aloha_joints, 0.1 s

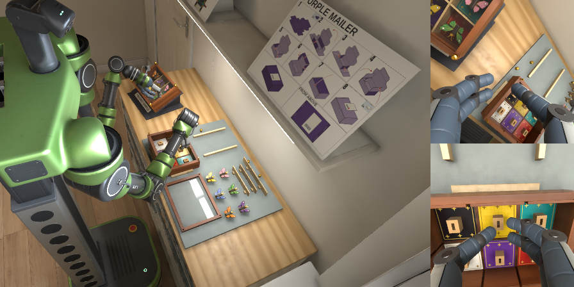R joints -41 24 85 28 -86 131, 471 180 877, 1 -7 -100, 7 -99 8, 14, tips 0 -17 145, 12 14 147, -12 14 147. L joints 53 -2 138 67 -104 112, 412 402 1033, 50 0 -87, 61 -71 35, 24, tips 0 21 146, 12 -20 147, -12 -20 147. Torso joints 613. Base. Camera 108 -701 1982, 36 56 -75, 90 -42 11
[0.920, -0.028, 2.414, 1.173, -1.819, 1.961, 0.19, 0.000, 0.021, 0.146, 0.012, -0.020, 0.147, -0.012, -0.020, 0.147, -0.722, 0.421, 1.487, 0.483, -1.502, 2.287, 0.11, 0.000, -0.017, 0.145, 0.012, 0.014, 0.147, -0.012, 0.014, 0.147, 0.613, 0.000, 0.000, 0.000]

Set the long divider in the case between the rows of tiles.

[0.919, -0.028, 2.414, 1.172, -1.819, 1.961, 0.19, 0.000, 0.021, 0.145, 0.012, -0.021, 0.147, -0.012, -0.020, 0.147, -0.660, 0.487, 1.447, 0.600, -1.715, 1.994, 0.11, 0.000, -0.017, 0.145, 0.012, 0.015, 0.147, -0.012, 0.015, 0.146, 0.613, 0.000, 0.000, 0.000]
